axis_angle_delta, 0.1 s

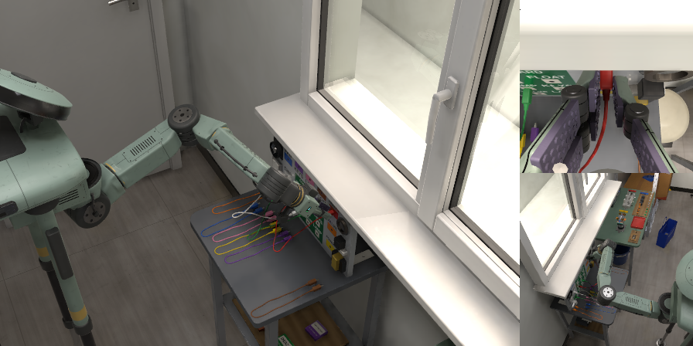R 796 -343 968, 65 -5 -75, -8 -100 0, 11. Base. Camera -64 -1390 2361, 39 63 -68, 84 -54 -1

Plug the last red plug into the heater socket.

position: -0.2 0.0 0.1; gripper: 2.4
base: 0.0 0.0 0.0
